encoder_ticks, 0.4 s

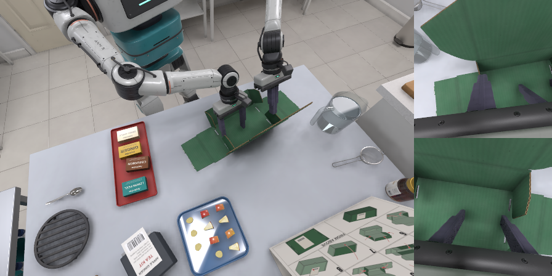R joints 76 3 -97 67 -116 75 81, 554 6 777, 27 -5 -96, -20 -98 0, 85. L joints 97 29 -116 81 -97 51 44, 626 150 853, 39 -10 -91, -23 -97 0, 0. Torso joints 340. Base. Camera 800 -339 1496, -36 29 -88, 68 73 -4
2917,2085,949,2813,733,2902,2967,85,3152,2375,730,2969,944,2625,2552,0,340,0,0,2048

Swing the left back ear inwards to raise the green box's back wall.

2904,2083,945,2797,734,2890,2963,85,3140,2375,725,2967,941,2620,2551,0,338,0,0,2048
